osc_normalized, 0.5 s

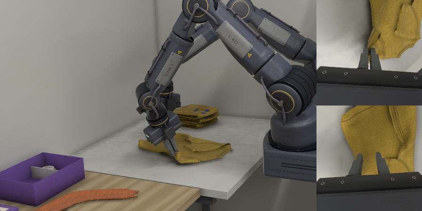R 546 45 852, 2 -1 -100, -41 -91 0, 30. L 450 173 826, -10 -44 -89, -50 -75 43, 4. Base. Camera -308 1589 1362, 48 -85 -23, -87 -48 -5

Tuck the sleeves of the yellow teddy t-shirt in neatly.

[0.341, 0.095, -0.043, -0.047, -0.141, 0.251, 0.46, 0.000, 0.000, 0.000, 0.000, 0.000, 0.000, 0.90, 0.000, 0.000, 0.000]
